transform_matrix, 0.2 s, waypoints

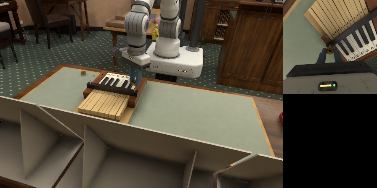R 555 -59 127, 0 0 -100, -53 -85 0, 25. Base. Camera 1230 125 529, -81 -19 -55, -25 97 4
matrix: 0.845 -0.535 -0.003 0.555 -0.535 -0.845 0.003 -0.059 -0.004 -0.001 -1.000 0.127; gripper: 0.025
base: 0.000 0.000 0.000

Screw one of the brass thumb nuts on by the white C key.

matrix: 0.845 -0.534 -0.001 0.555 -0.534 -0.845 -0.002 -0.060 0.001 0.003 -1.000 0.117; gripper: 0.000
